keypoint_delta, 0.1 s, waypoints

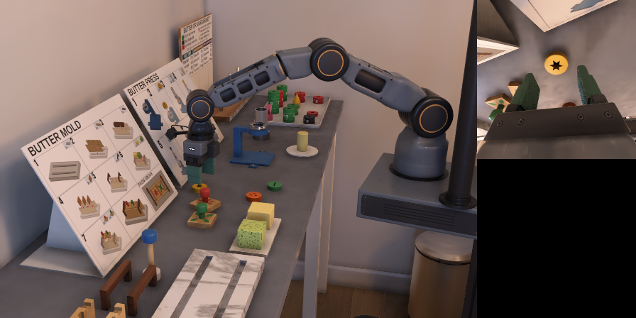R -98 608 1468, 0 100 0, 42 0 91, 62. Base. Camera 1538, 0 36 93, 100 0 0

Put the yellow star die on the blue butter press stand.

R501508500499500499499501499
